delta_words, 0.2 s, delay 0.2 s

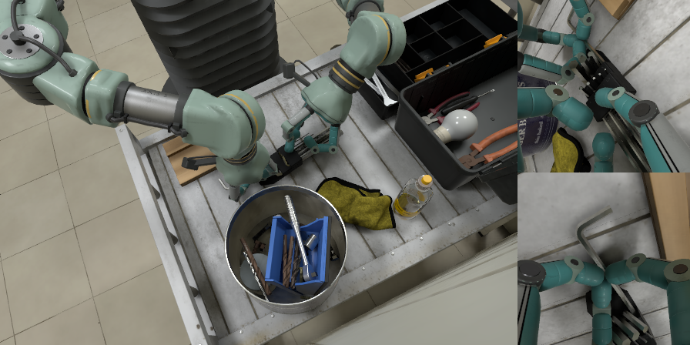R -96 640 295, -4 99 10, 42 -8 91, 2, tips 0 -9 132, 10 5 132, -7 2 131. L -8 607 345, -63 65 -43, -27 34 90, 10, tips 0 -1 146, 16 -10 108, -16 -10 109. Base. Camera 643, -11 90 43, 99 12 0

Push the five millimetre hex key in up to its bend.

R right 1 down 1 tipaway 0 open 22t500491501i506504501m488511502 L left 2 down 12 away 3 tipaway 1 open 16t500525510i500499500m500500500 B500500500
